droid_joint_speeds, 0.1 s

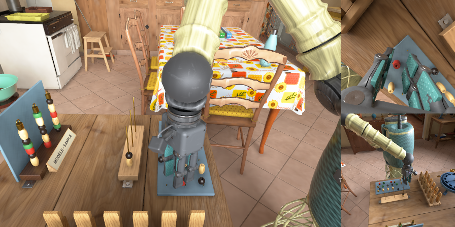R joints 143 26 42 127 -56 -53 42, 549 -70 51, 1 0 -100, 45 -89 0, 28. Torso joints 466. Camera 613 266 427, -10 -84 -54, -100 9 4

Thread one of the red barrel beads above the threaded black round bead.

[-0.01, -0.01, -0.02, 0.01, -0.02, 0.03, 0.01, 0.75, 0.000]
